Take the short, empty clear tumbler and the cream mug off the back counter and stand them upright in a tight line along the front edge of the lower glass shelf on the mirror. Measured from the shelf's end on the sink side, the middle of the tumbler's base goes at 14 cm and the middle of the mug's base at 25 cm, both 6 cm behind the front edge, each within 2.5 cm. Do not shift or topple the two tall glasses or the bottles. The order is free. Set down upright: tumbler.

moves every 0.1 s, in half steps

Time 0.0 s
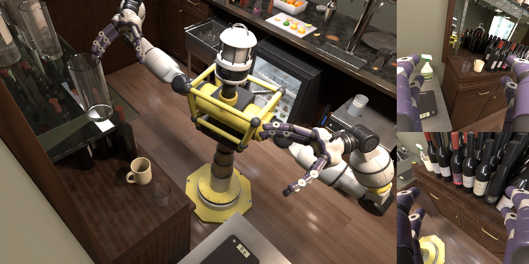C548 R404702557483550415402502520202t529383735i529616735m471616735r471384735e395757691 L576700397403507475474477594201t529617735i529383734m471383734r471617734e718795410

Lt500499500i500501500m500501500r500499500
L495508491499502498500t500488500i500512500m500512500r500488500
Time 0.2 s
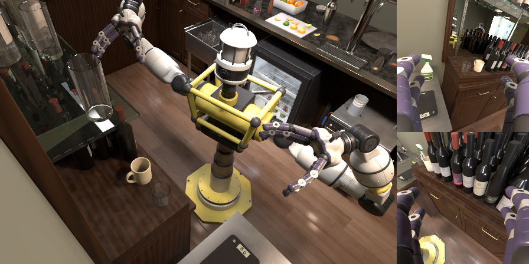C548 R404702557483550415402502520202t529383735i529616735m471616735r471384735e395757691 L576700397403507475474478594201t529616735i529384735m471384735r471616735e718795410

L485522479496506498500i500512500m500512500r500488500
L470542462493510497500t500490500i500511500m500511500r500489500
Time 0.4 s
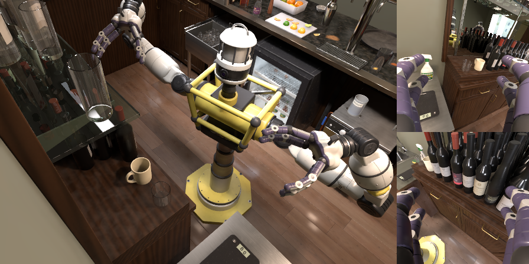C548 R404702557483550415402502520202t529383735i529616735m471616735r471384735e395757691 L574703394403508478477480595185t529606735i529395735m471395735r471605735e717796410

L457558449492514495500t500494500i500511500m500511500r500489500
L444568445490516495500t500495500i500511500m500511500r500489500
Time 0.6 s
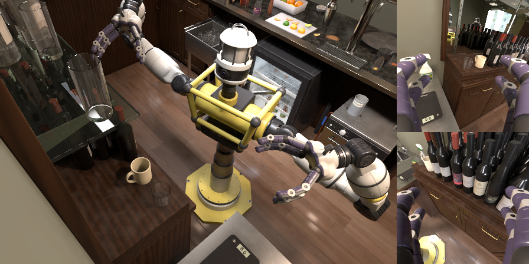C548 R404702557483550415402502520202t529383735i529616735m471616735r471384735e395757691 L569709389402509483482484597175t529602735i529401735m471401735r471599735e714801407

L434572444490516495500t500494500i500511500m500511500r500489500
L425572450491516494500t500493500i500511500m500511500r500489500
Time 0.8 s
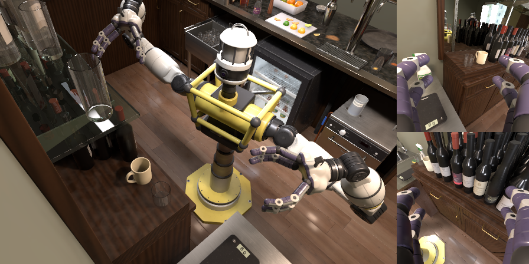C548 R404702557483550415402502521202t529383735i529616735m471616735r471384735e395757691 L561718383401511490488488599165t529598735i529408735m471408735r471592735e711804405

L421564459492514495500t500492500i500511500m500511500r500489500
L416560469492510495500t500492500i500511500m500511500r500489500
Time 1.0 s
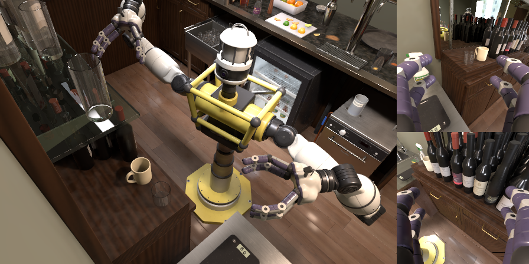C548 R404702557483550415402502521202t529383735i529616735m471616735r471384735e395757692 L552724380401513495494492599152t529592735i529415735m471415735r471585735e709805403

L408560476492508495500t500492500i500511500m500511500r500489500e448514461
L403554486493508497500t500491500i500512500m500512500r500488500e432526453
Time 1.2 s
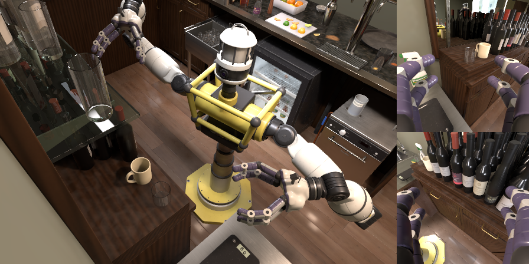C548 R404702557483550415402501521202t529383735i529616735m471616735r471384735e395756692 L542731378401514499498495600140t529587735i529421735m471421735r471579735e703806399

L400548493495508499500t500491500i500512500m500512500r500488500
L397542504495506499500t500491500i500512500m500512500r500488500
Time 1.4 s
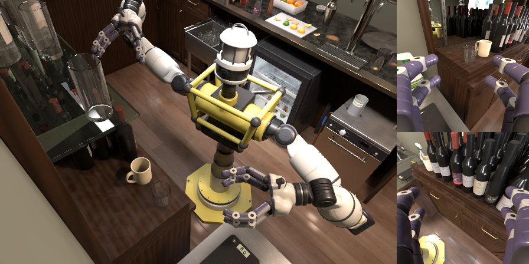C548 R404702557483550415402501521202t529383735i529616735m471616735r471384735e395756692 L531736377401515502502497600127t529581735i529429735m471429735r471571735e695809393

L396538509496504498500t500491500i500512500m500512500r500488500
L395532517497502499500t500490500i500512500m500512500r500488500
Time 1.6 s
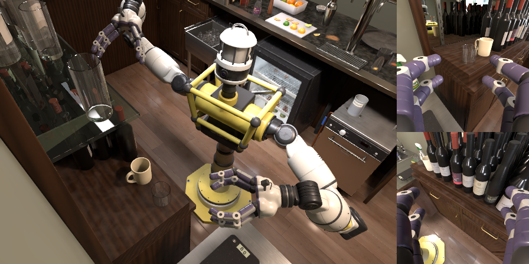C548 R404702557482550415402501521202t529383735i529616735m471616735r471384735e395756692 L520740379401517504504498600114t529576735i529436735m471436735r471564735e685811388

L397526523497502499500t500490500i500505500m500505500r500495500
L397524527t500490500i500504500m500504500r500496500
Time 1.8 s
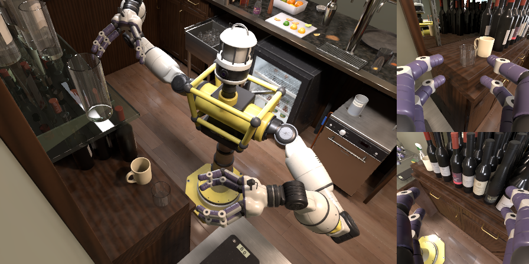C548 R404702557482550415402501521202t529383735i529616735m471616735r471384735e395756692 L508743381402517505505499600103t529569735i529440735m471440735r471560735e675813384

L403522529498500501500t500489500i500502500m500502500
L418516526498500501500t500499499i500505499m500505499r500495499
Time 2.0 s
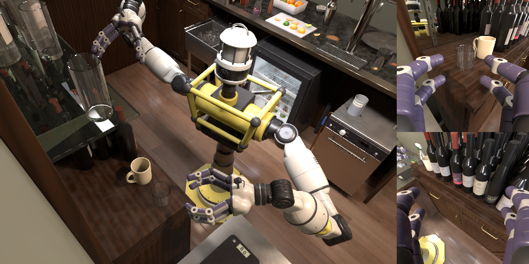C548 R404702557483550415402501521202t529383735i529616735m471616735r471384735e395756692 L498745384402518506506500600095t529562735i529441735m471441735r471559735e666814381

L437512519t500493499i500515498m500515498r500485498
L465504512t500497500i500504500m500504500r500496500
